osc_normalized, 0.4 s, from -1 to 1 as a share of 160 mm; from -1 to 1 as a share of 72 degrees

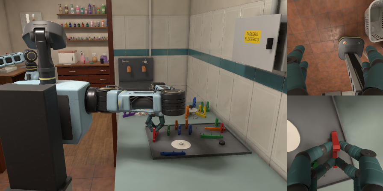R 306 -422 73, 1 6 -100, 15 99 6, 6, tips 18 -10 128, 19 13 131, -19 6 128, -19 -5 128. L 406 285 225, 0 0 -100, 0 -100 0, 112, tips 19 66 131, 19 -66 131, -19 -66 131, -19 66 131. Base. Camera -802 -470 582, 95 9 -28, 10 -100 -1

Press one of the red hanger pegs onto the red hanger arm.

[0.001, -0.008, 0.107, 0.000, 0.000, 0.000, 0.57, 0.000, -0.094, 0.025, 0.000, 0.104, 0.024, 0.000, 0.109, 0.035, 0.000, -0.112, 0.035, 0.006, -0.009, 0.000, 0.000, 0.000, 0.000, -1.00, 0.000, 0.000, 0.000, 0.000, 0.000, 0.000, 0.000, 0.000, 0.000, 0.000, 0.000, 0.000, 0.000, 0.000, 0.000]
